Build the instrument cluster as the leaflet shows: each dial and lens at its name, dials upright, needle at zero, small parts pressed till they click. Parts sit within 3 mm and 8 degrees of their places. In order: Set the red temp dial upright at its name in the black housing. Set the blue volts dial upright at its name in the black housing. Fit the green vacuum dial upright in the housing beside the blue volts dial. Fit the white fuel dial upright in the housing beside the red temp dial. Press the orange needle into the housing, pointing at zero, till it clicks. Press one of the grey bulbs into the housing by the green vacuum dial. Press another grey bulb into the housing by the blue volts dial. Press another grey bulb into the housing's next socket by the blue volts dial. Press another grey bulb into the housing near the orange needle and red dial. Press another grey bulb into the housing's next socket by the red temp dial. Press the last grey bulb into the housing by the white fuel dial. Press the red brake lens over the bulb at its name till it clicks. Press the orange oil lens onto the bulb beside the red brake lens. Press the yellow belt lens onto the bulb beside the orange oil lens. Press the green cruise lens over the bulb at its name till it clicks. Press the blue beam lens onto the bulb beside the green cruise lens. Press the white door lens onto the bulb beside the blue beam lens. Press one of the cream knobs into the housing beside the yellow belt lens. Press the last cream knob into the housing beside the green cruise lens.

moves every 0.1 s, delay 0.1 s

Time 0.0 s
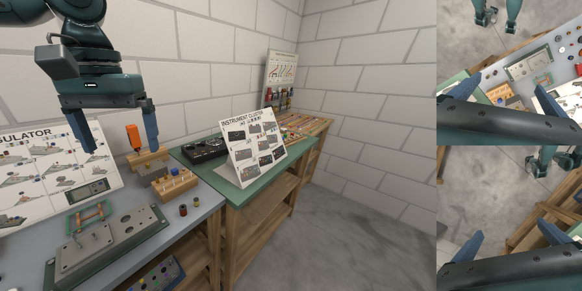C526 R618542299500600500400500499110e625506227 L455532312500600500400500499110e398492266 E499526

hold
R500498500 L500498500
R500493500e500493500 L500493500e500493500
R500485500e500485500 L500485500e500484500
R500478500e500479500 L500478500e500479500
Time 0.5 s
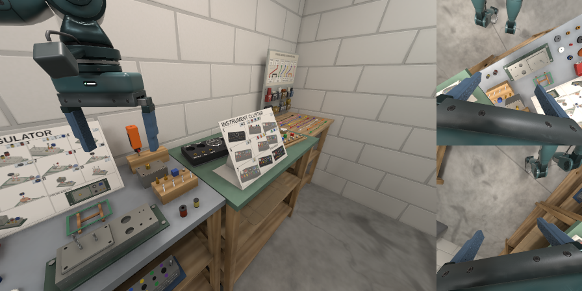C526 R618542299500600500400500499110e625507227 L455532312499600500400500499110e399493266 E499526

R500474500e499476501 L500474500e501477500
R500474500e499476500 L500475500e501477500
R500477500e499477500 L500477500e501478500
R500479500e500479500 L500478500e500479500
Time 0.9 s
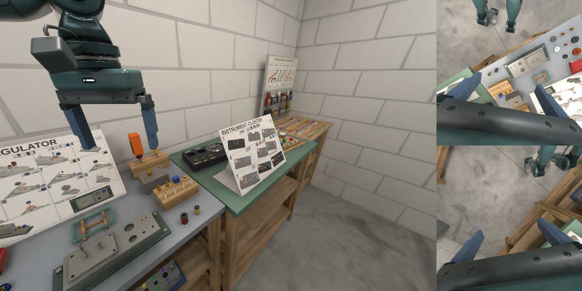C526 R618541299500600500400500499110e624507227 L455531312500600500400500499110e399493266 E499526

R500480500e500479500 L500479500e500479500
R500480500e500480500 L500481500e500480500
R500481500e500481500 L500482500e500481500
R500481500e500481500 L500481500e500481500
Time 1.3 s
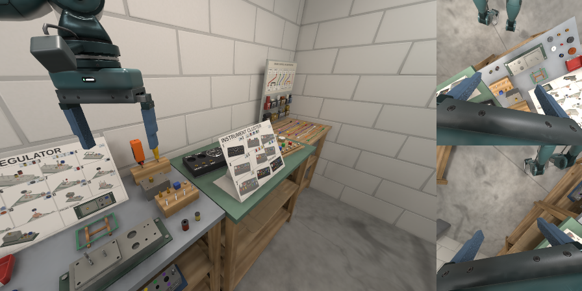C526 R618540299500600500400500499110e624506227 L455531312499600500400499499110e399493266 E499526

R500482500e501481500 L500481500e500481500
R500482500e501481500 L500481500e499480500
R500485500e502482499 L500485500e498480501
R500491500e502488499 L500492500e498487501
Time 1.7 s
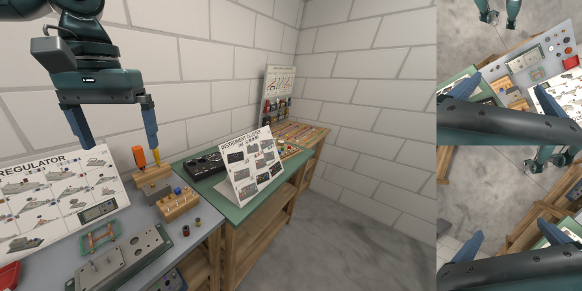C526 R618541299500600500400500499110e625507227 L455531312500600500400500499110e399493266 E499526

hold
L500500500
hold
hold
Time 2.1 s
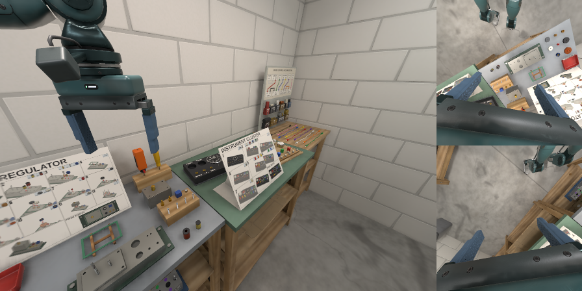C526 R618543299500600500400500499110e625507227 L455533312500600500400500499110e398493266 E499526

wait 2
B501498500
B503496501
B505493501
B507491501
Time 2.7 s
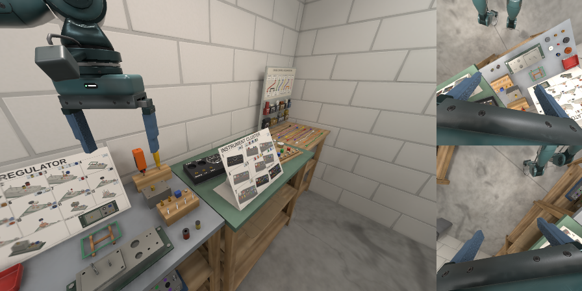C526 R618542299500600500400500499110e625507227 L455533312500600501400500499110e399493266 E499526

B508489501
B509488502
B511486503
B512484503
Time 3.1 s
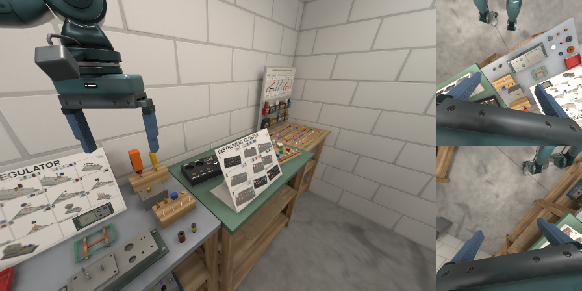C526 R618543299500600500400500499110e625507227 L455533312500600500400500499110e398493266 E499526

B514482503
B515480503
B516478503
B518476503
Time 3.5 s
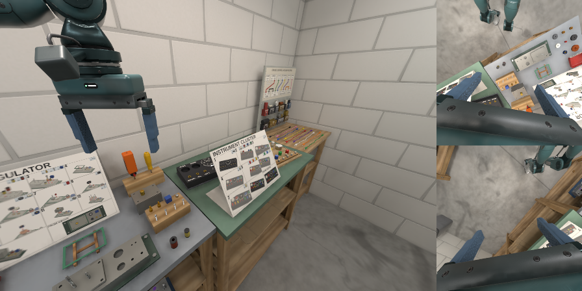C526 R618543299500600500400500499110e625507227 L455533312500600500400500499110e398493266 E499526

B519474504
B520473504
B521471504
B523470505
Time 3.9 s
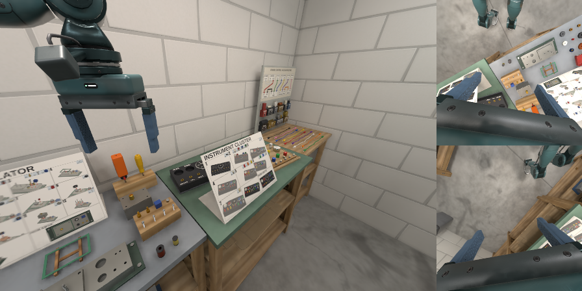C526 R618543299500600500400500499110e625507227 L455533312500600500400500499110e398493266 E499526

B524468505
B524467505
B525466505
B527465505
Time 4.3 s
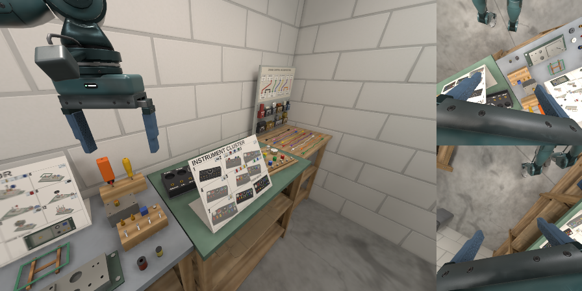C526 R618543299500600500400500499110e625506227 L455533312500600500400500499110e398493266 E499526

B528464506
B528463506
B528462506
B529461506
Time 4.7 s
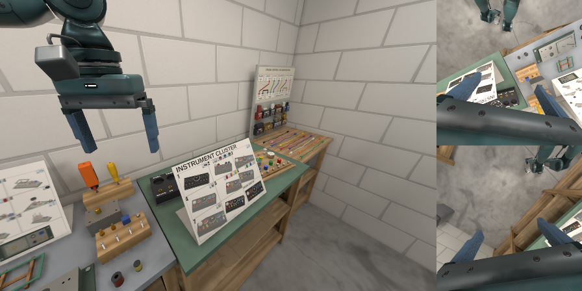C526 R618543299500600500400500499110e625506227 L455533312500600500400500499110e398493266 E499526

B530460506
B530460506
B530459506
B530459506
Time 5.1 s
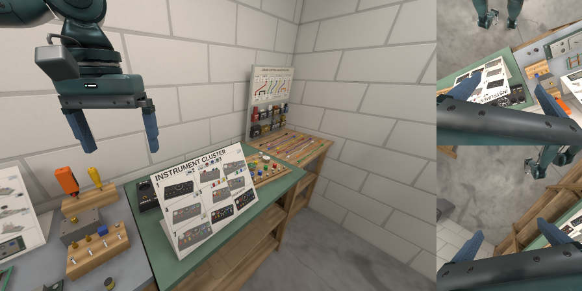C526 R618542299500600500400500499110e625506227 L455533312500600500400500499110e398493266 E499526

B531459506
B532459506
B531459506
B531458507
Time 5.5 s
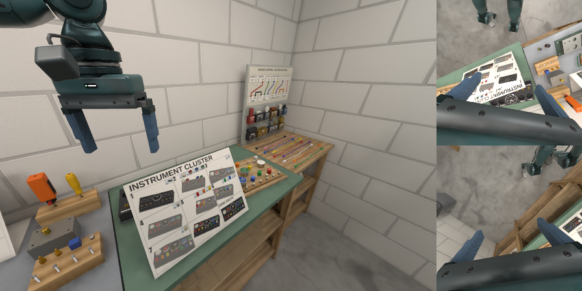C526 R618543299500600500400500499110e625506227 L455532312499600500400499499110e398493266 E499526

B531459507
B531459506
B530459506
B529460506
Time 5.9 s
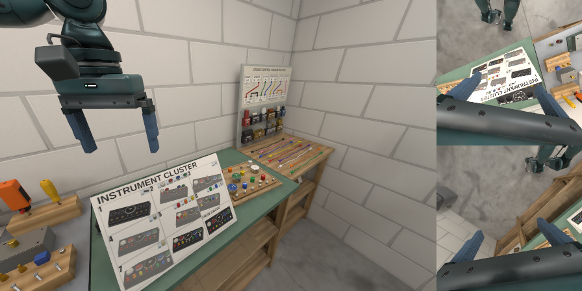C526 R618542299500600500400500499110e625507227 L455532312500600500400500499110e398493266 E499526

B529461506
B529462506
B529462506
B528463505
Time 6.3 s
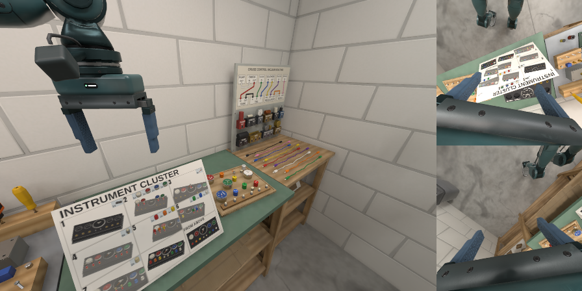C526 R618542299500600500400500499110e625507227 L455532312500600500400500499110e398493266 E499526

B527464505
B526465505
B525466505
B524468505
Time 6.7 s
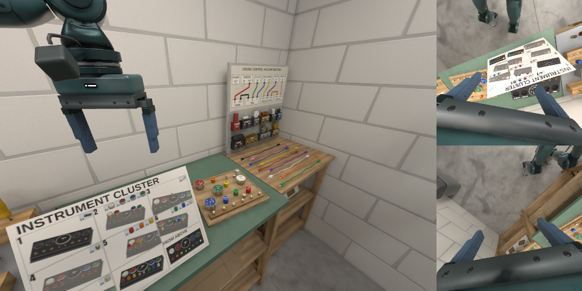C526 R618543299500600500400500499110e625506227 L455532312499600500400499499110e398493266 E499526

B523469505
B522470505
B522471504
B520474504
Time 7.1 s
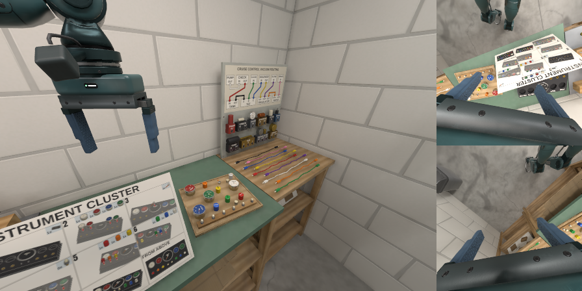C526 R618542299500600500400500499110e625506227 L455533312500600500400500499110e398493266 E499526

B519476504
B517477504
B516478503
B515480503
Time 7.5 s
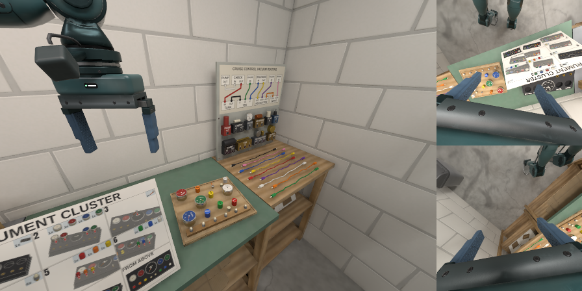C526 R618542299500600500400500499110e625506227 L455533312500600500400500499110e398493266 E499526

B513482503
B512484503
B510486502
B509488501
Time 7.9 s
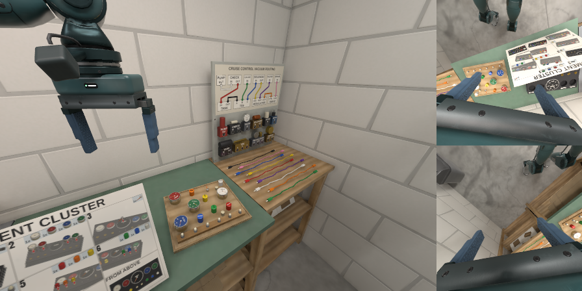C526 R618543299500600500400500499110e625506227 L455533312499600500400499499110e398493266 E499526

B507490501
B506492501
B504494501
B503497501
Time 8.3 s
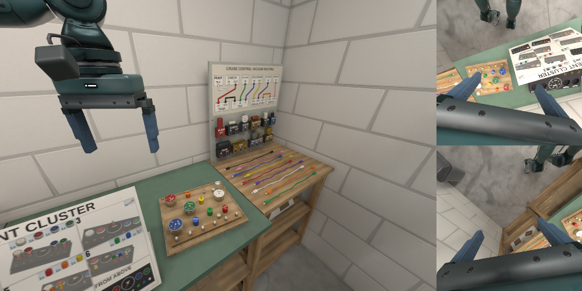C526 R618543299500600500400500499110e625506227 L455532312499600500400499499110e398493266 E499526

hold
hold
hold
hold
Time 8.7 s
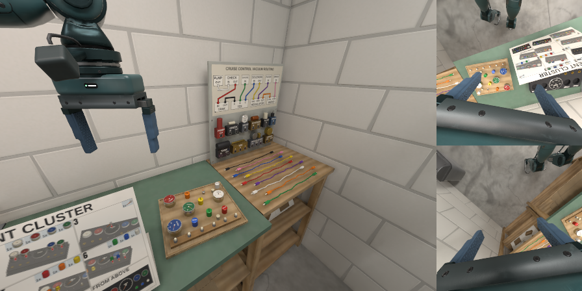C526 R618542299500600500400500499110e625507227 L455533312499600500400499499110e398493266 E499526

hold
hold
hold
E507505
E529519
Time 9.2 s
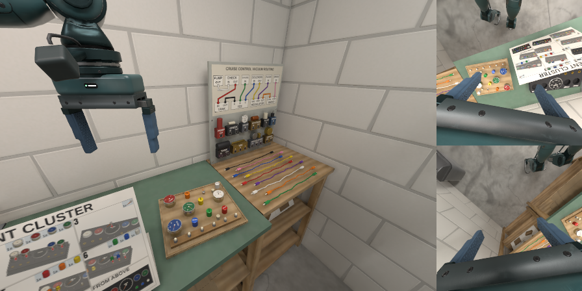C526 R618543299500600500400500499110e625507227 L455533312499600500400500499110e398493266 E499526

E561540
E590560
E604569
E596563
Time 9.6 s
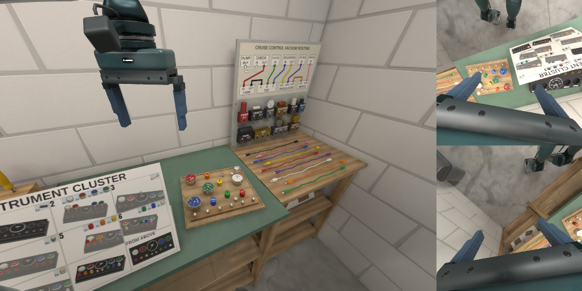C534 R630540275500600500402500519110e623504203 L473529320500600501402499519110e408490286 E511534

E568545
hold
hold
hold
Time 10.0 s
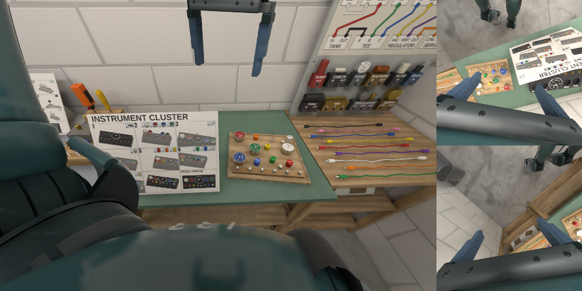C546 R638535232500600500414500551110e608499167 L505525327500600501413500550110e433485316 E530546

hold
hold
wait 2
Le501505505
Le502512512
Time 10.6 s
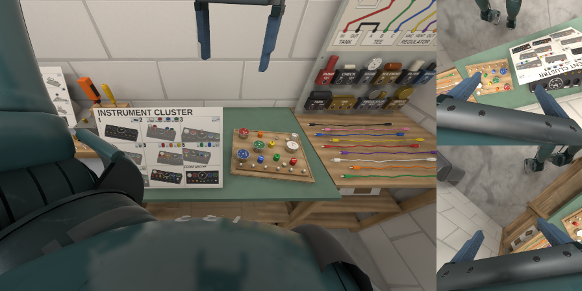C547 R638535230500600500415500552110e607499165 L507524327500600501414499552110e434485317 E531547

Le503517516
Le504518516
Le505518516
L500500499e506518515
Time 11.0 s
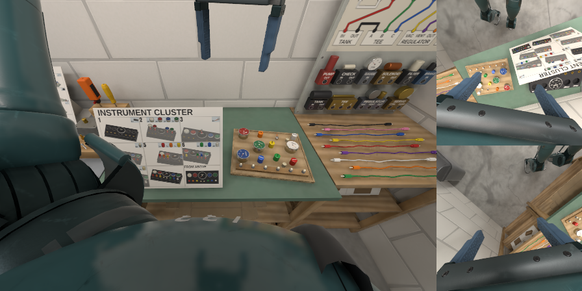C547 R638534230500600500415500552110e607498165 L507524327500600501414499552110e435491323 E531547

Le505514511
hold
hold
hold
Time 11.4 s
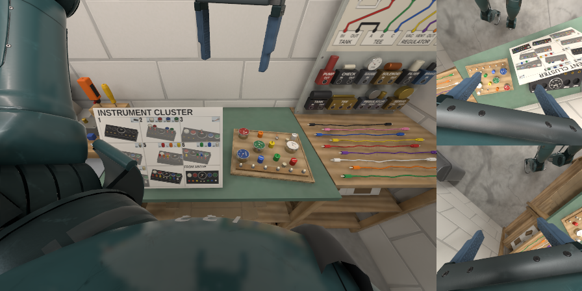C547 R638534230500600500415500552110e607498165 L507524327500600501414499552110e437496327 E531547

L512501510500494500460
L525502522500487500460
L532505533500482500462
L532508540500480500500
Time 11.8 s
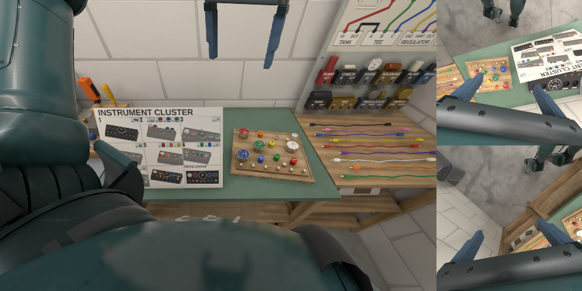C547 R638534230500600500415500552110e607498165 L512525331500600501410500544097e442496328 E531547

L527514545500479500500e530502504
L522520546501478500500
L516527544501478500500
L511534542501478500500
